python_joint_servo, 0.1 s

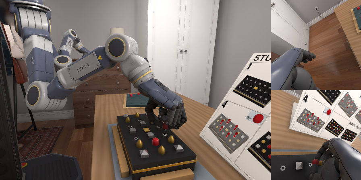R joints 81 40 -27 81 19 -78 1, 364 -677 66, 0 0 -100, 62 -78 0, 4, tips 18 33 106, 18 59 108, 6 45 65, -10 42 58, -22 41 52. L joints -58 58 65 135 -44 -108 -47, 401 175 194, 0 -1 -100, -100 0 0, 96, tips 15 12 123, 21 -106 124, 4 -106 125, -13 -107 122, -28 -104 102. Torso joints 454. Base. Camera 108 -942 248, 51 83 -21, 85 -52 0
right.servo_j([1.409, 0.696, -0.470, 1.410, 0.326, -1.366, 0.012])
right.gripper.move(0.004)
right.move_thumb(0.018, 0.033, 0.106)
right.move_index(0.018, 0.059, 0.108)
right.move_middle(0.006, 0.045, 0.065)
right.move_ring(-0.010, 0.042, 0.058)
right.move_little(-0.022, 0.041, 0.052)
left.servo_j([-1.021, 1.020, 1.134, 2.348, -0.773, -1.886, -0.825])
left.gripper.move(0.096)
left.move_thumb(0.015, 0.012, 0.123)
left.move_index(0.021, -0.106, 0.124)
left.move_middle(0.004, -0.106, 0.125)
left.move_ring(-0.013, -0.107, 0.122)
left.move_little(-0.028, -0.104, 0.102)
torso.move(0.454)
base.move(0.000, 0.000, 0.000)

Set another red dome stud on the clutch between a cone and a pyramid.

right.servo_j([1.410, 0.678, -0.472, 1.403, 0.319, -1.343, 0.007])
right.gripper.move(0.000)
right.move_thumb(0.018, 0.036, 0.105)
right.move_index(0.019, 0.055, 0.106)
right.move_little(-0.021, 0.041, 0.053)
